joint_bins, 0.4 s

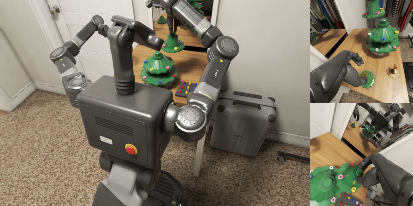R joints 113 8 -67 75 65 -97 54, 576 35 1090, 1 0 -100, 99 15 1, 22, tips 15 28 124, 24 65 125, 6 65 125, -10 43 56, -22 41 51. L joints 92 58 -69 65 122 -87 -32, 539 341 928, -32 -28 -90, -65 76 0, 44, tips 15 -17 125, 23 -76 125, 6 -76 125, -10 -40 66, -22 -40 59. Torso joints 189. Base. Camera -377 -325 1596, 63 33 -70, 40 -91 -7

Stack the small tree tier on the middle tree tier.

144 115 116 140 148 126 157 18 128 127 128 128 128 128 128 130 129 128 128 128 128 128 128 128 127 128 127 128 128 128 118 128 128 128 128 128 128 128 128 128 128 128 128 128 128 128 128 128 128 128
